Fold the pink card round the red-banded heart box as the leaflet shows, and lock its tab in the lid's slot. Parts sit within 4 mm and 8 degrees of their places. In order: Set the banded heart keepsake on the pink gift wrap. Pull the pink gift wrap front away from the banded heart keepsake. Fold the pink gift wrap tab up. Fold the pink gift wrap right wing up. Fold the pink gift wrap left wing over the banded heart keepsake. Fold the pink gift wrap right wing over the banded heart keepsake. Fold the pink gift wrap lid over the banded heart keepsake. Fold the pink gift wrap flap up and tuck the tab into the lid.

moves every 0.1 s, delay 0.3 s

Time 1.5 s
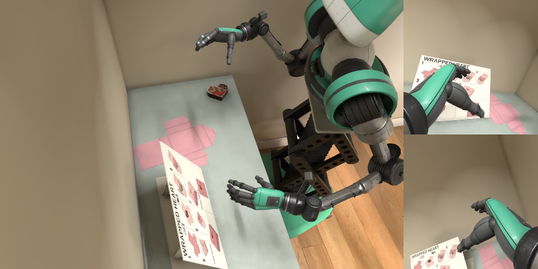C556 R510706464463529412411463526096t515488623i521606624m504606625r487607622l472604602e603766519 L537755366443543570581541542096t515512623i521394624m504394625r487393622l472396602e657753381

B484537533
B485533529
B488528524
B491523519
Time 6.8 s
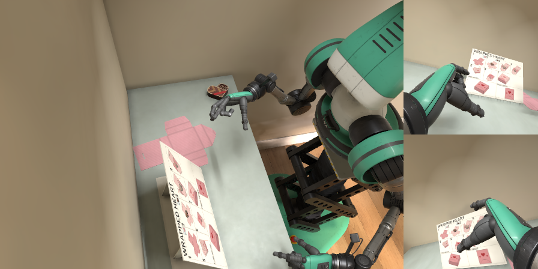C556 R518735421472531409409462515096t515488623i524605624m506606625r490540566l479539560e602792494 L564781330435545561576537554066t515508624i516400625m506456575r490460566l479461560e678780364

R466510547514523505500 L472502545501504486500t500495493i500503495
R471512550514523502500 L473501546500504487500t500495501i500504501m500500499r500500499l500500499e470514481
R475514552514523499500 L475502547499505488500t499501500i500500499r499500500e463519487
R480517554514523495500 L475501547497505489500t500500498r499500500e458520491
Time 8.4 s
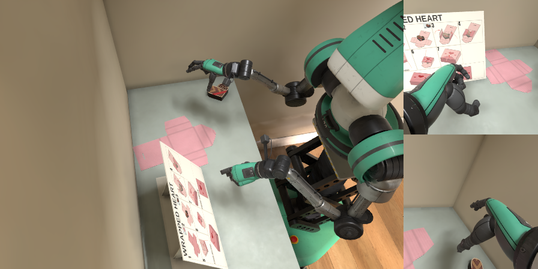C556 R497771504457589514427457553096t515488623i524605624m506606625r490540566l479539560e603790502 L524787408479585549594504535041t515492617i515415618m506456575r490460566l479461559e619791356

R528542520506499472500 L485504544484498516500e473492520
R521531514504499480500 L492503532489499513500
R510514507502500491500 L497501515
hold
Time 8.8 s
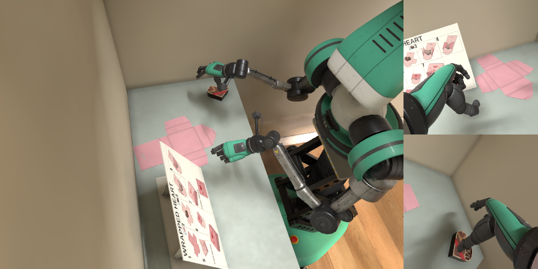C556 R509790516494597524417481552096t515488623i524605624m506606625r490540566l479539560e606788508 L516788427464589527591528531041t515492617i515415618m506456575r490460566l479461559e603787360

hold
hold
hold
R500508504
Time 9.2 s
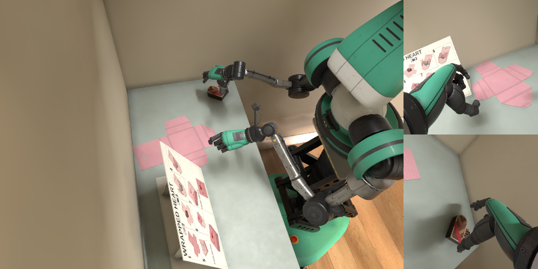C556 R514795519506596527415491551096t515488623i524605624m506606625r490540566l479539560e607788509 L514789433456587521588538529041t515492617i515415618m506456575r490460566l479461559e602786362

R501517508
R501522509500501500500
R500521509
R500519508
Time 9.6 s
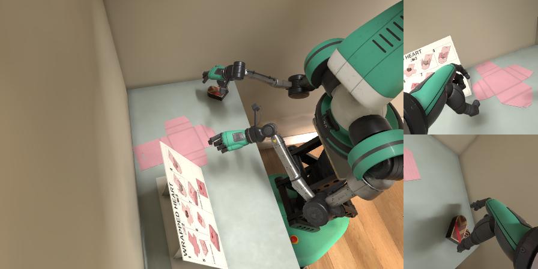C556 R513798520506596527415491551096t515488623i524605624m506606625r490540566l479539560e608788509 L514789433456587521588537529041t515492617i515415618m506456575r490460566l479461559e602787362

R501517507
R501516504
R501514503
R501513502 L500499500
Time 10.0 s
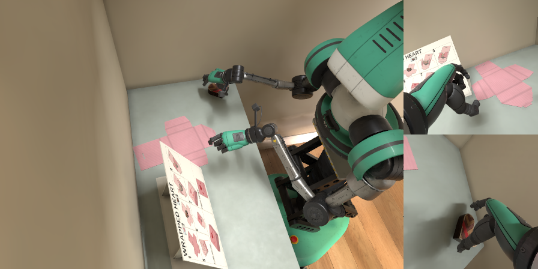C556 R514806523506596527415491552096t515488623i524605624m506606625r490540566l479539560e612788509 L514789433456587521588537529041t515492617i515415618m506456575r490460566l479461559e602787362

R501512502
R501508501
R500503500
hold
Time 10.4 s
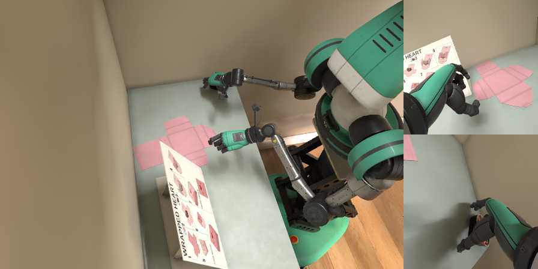C556 R514812525506596527415491552096t515488623i524605624m506606625r490540566l479539560e614789508 L514789433456587521588537529041t515492617i515415618m506456575r490460566l479461559e602786362

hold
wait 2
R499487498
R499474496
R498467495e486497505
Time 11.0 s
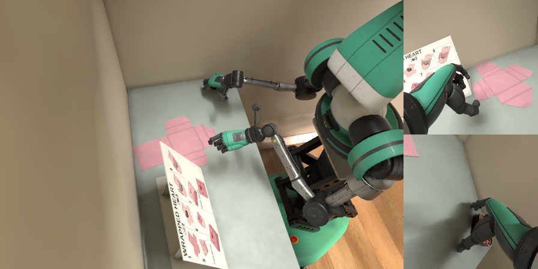C556 R514813525506596527415491552096t515488623i524605624m506606625r490540566l479539560e614789508 L514788433456587521588537529041t515492617i515415618m506456575r490460566l479461559e602786362

R499468495e485497505
R499468495e484497504
R499471495e484497502
R499480497
